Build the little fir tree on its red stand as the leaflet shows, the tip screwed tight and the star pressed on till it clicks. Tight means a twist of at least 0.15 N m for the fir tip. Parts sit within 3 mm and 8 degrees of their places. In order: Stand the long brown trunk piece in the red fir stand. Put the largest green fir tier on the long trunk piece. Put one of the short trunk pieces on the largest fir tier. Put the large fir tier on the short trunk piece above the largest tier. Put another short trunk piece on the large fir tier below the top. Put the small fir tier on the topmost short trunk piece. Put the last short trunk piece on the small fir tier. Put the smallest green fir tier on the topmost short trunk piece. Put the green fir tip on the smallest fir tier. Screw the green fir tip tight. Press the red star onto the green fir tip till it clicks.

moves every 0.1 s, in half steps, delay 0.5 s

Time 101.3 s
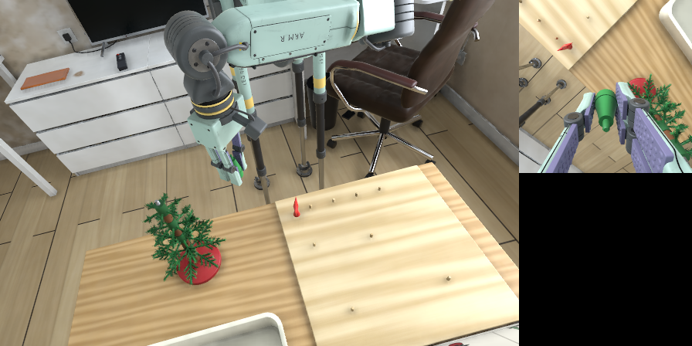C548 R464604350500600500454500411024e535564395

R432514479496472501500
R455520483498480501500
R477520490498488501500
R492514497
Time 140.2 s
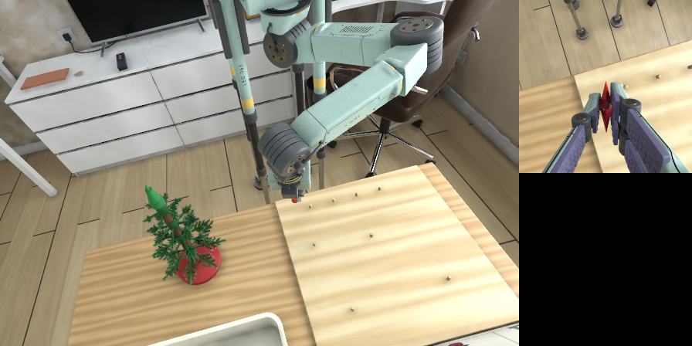C548 R494649368502594534600500493011e562586405

R465436486501462502500
R464436484500460500500e481458501
R463434482500460500500e479458502
R461436483500462500500e482482492
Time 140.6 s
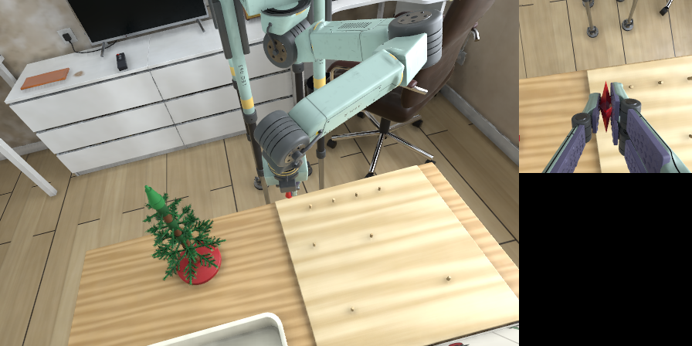C548 R489637366495594533599500517011e560580405

R459438481500462500500e483494489
R458440480501460502500e481490488
R456440480501460502500e478490487
R456440480500460500500e476486488
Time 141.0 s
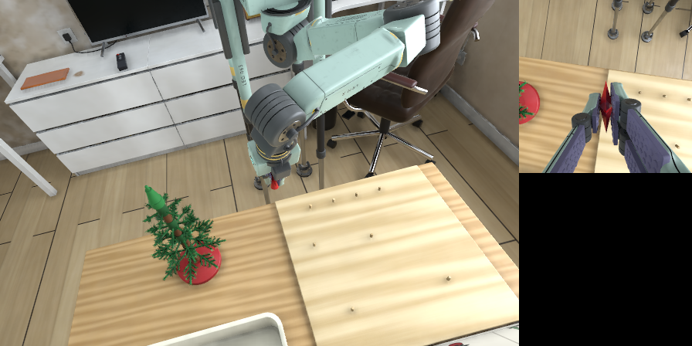C548 R482625363486594531591500541011e556572405

R455442478500460500500e473488487
R454444479500462500500e471490485
R451444478498462501500e469496482
R451448478498462501500e467494480
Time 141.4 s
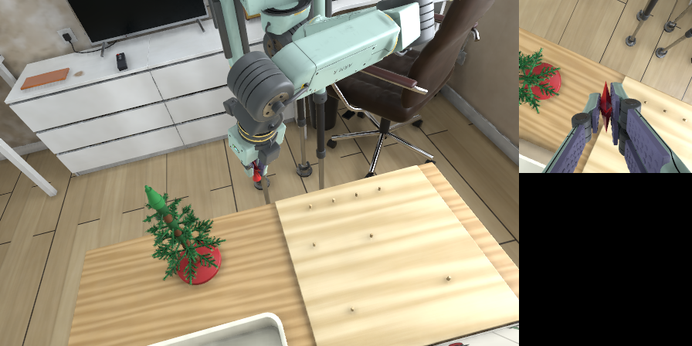C548 R472610359477594526574500567011e552570402

R448448477500460500500e462494480
R448450475500460500500e458492480
R445454474500460500500e454494479
R443458473498460501500e452492480
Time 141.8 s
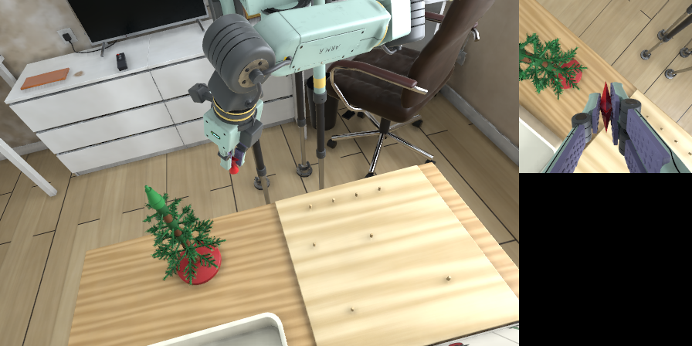C548 R464600355472594519556499583011e546568399

R440464471498460501500e449484485
R437474468498462501500e447490484
R435486469498462501500e443498481
R440504471498464501500e452510480
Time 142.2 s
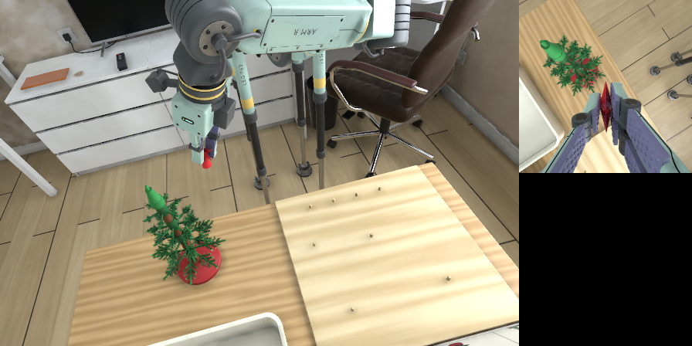C548 R453589350468594511530499596011e537566395

R448516477498468501500e465518481
R466522483501476502500
R481516490501486502500
R494510496
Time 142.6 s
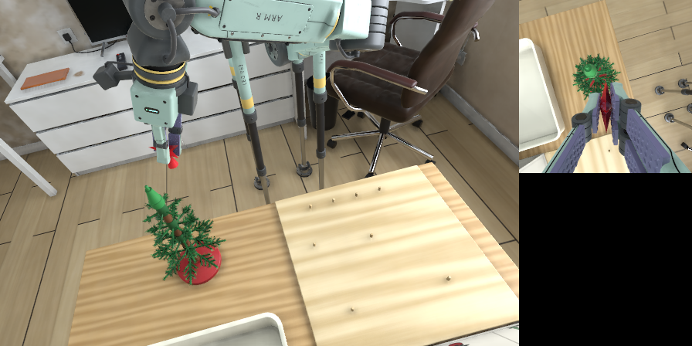C548 R440582344466594501502500600011e525564391

R497504499
hold
hold
R501506502
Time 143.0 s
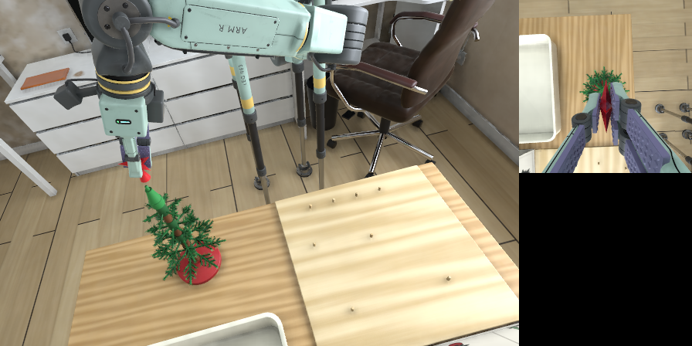C548 R431585339466594494480499598011e519567388

R501512502
R500516500
R500518500
R500516500
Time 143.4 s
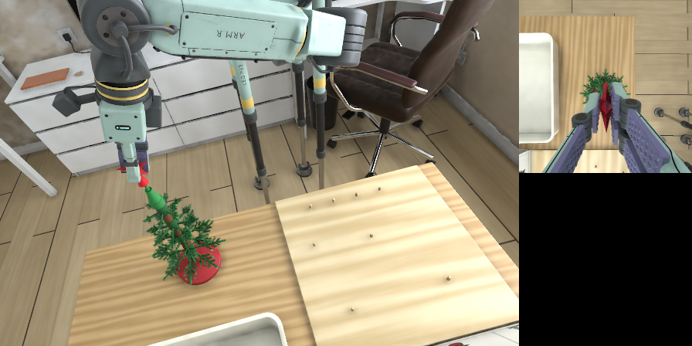C548 R431586339466594494480500598011e519567388

R500514500
R500510500
R500508500
hold
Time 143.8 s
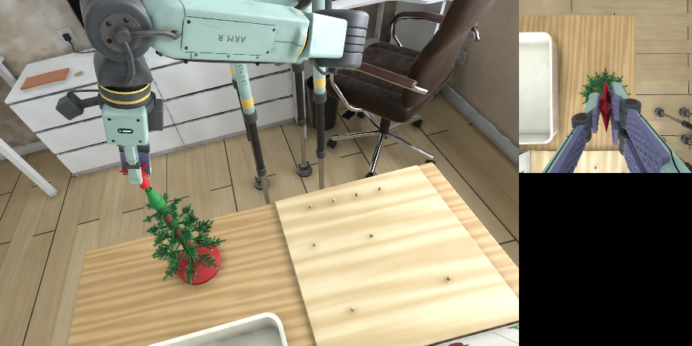C548 R430589339466594494480500598011e521568387

R500506500
hold
hold
R500504500
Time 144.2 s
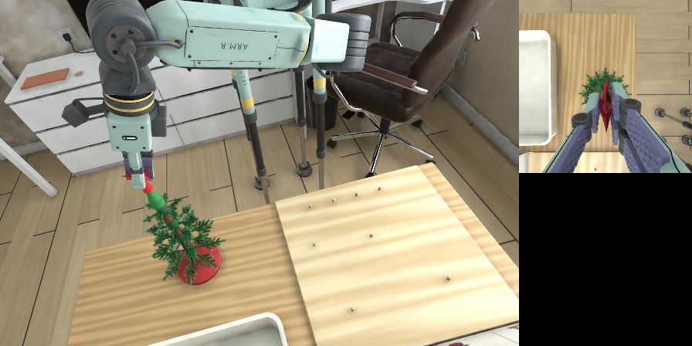C548 R431590339466594493480500598011e521569387

R500502500
R500500500
R500498500
hold
R500496500
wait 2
R500498500
R500500500500498500523
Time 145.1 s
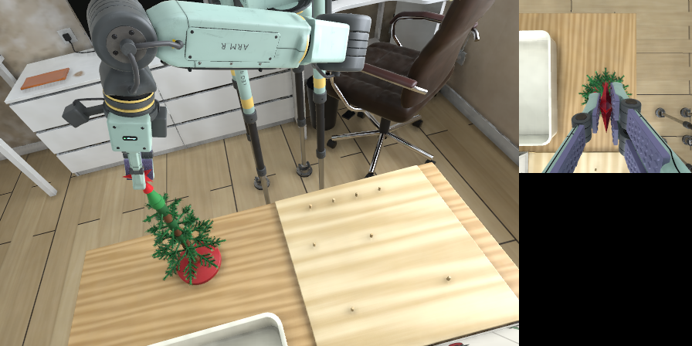C548 R431590339466594493480500598011e521569387

hold
hold
hold
hold
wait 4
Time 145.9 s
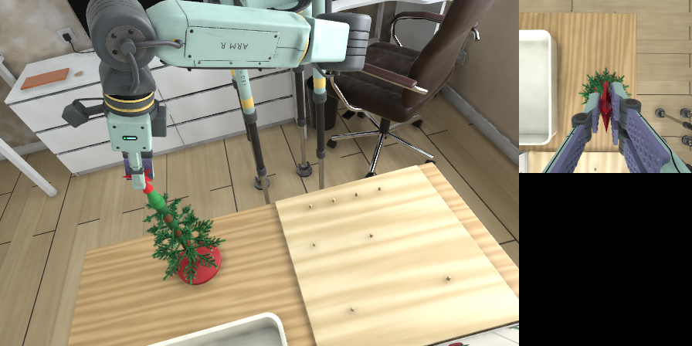C548 R431590339466594493479500598011e521569387

hold
R503500501
R514498503
R531494508
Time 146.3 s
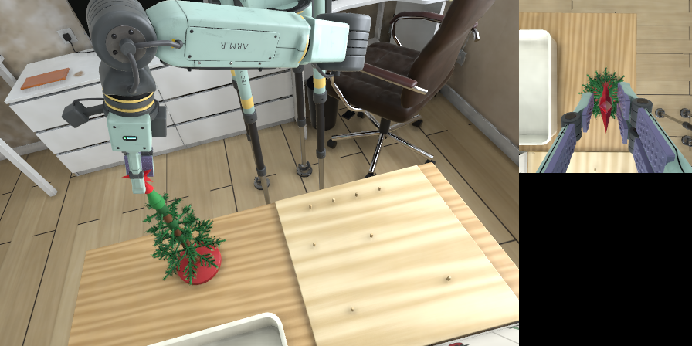C548 R431590339466594493479500598034e521569387

R559486514
R584480517
R597474519
R593472520
R568478517
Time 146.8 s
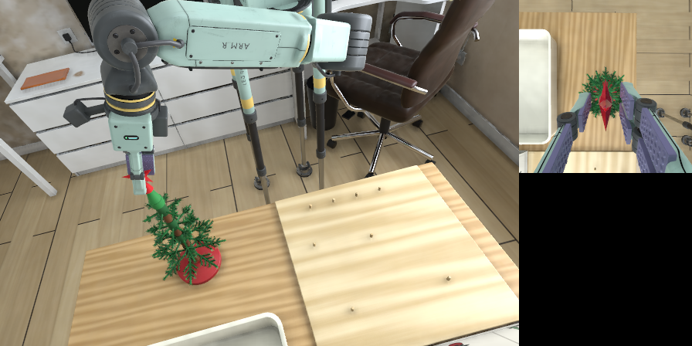C548 R432590339466594493479500598034e524569388

R544486509
R521492505
hold
hold
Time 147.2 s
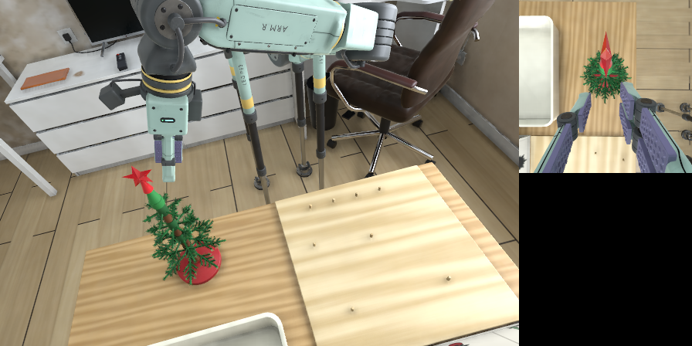C548 R449586343466594493479500598034e538569394

hold
hold
hold
hold
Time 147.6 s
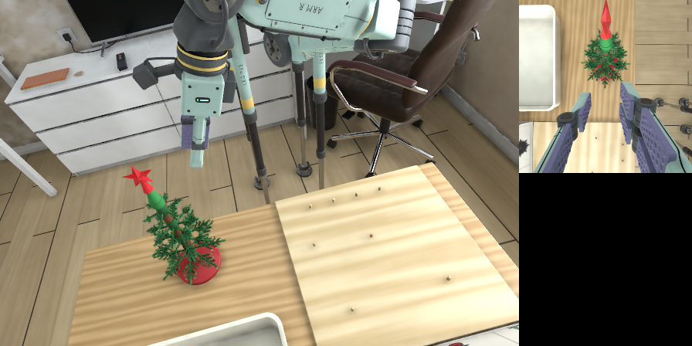C548 R457583345466594493479500598034e542568396

hold
hold
hold
hold
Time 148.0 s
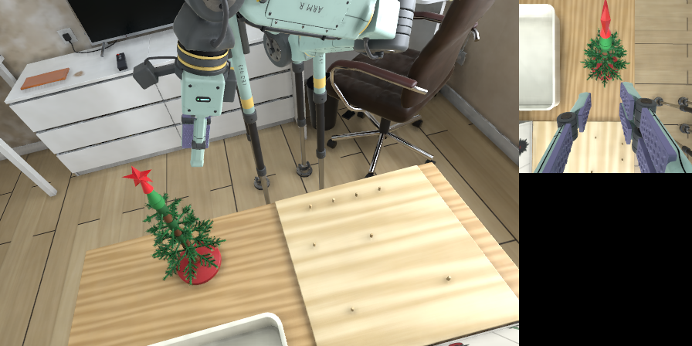C548 R457583345466594493479500598034e542568396

hold
hold
hold
hold
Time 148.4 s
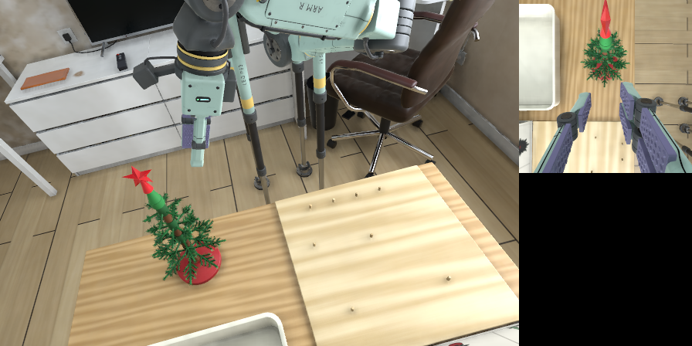C548 R457583345466594493479500598034e542568396

done
